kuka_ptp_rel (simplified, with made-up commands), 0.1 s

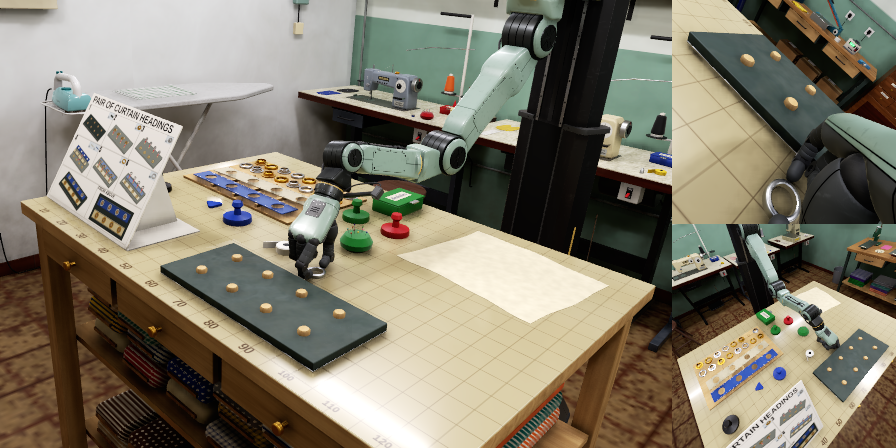R joints -11 40 62 13 -67 -21, 793 205 1, 0 0 -100, 86 52 0, 24, tips 22 27 129, 22 86 130, 8 53 78, -13 50 70. Torso joints 652. Base. Camera 1356 1239 595, -47 -80 -37, -87 48 7

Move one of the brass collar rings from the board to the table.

PTP_REL {A1 0.04, A2 0.32, A3 2.31, A4 -0.18, A5 -2.57, A6 0.56}
GRIP(29.0)
SET_thumb({thumb_x 0.0, thumb_y -1.1, thumb_z 0.0})
SET_index({index_x 0.0, index_y 1.5, index_z 0.0})
SET_middle({middle_x 0.0, middle_y 0.0, middle_z 3.5})
SET_ring({ring_x 0.0, ring_y -0.5, ring_z 2.9})
